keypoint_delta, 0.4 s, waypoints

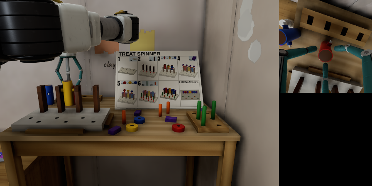R -349 191 917, 0 100 0, 97 0 -23, 51, tips 0 -32 199, 28 16 199, -28 16 199. Camera 287, 0 24 97, 100 1 0

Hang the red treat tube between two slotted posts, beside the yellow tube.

R500502500505500498496500501t500501500i499499500m500500500
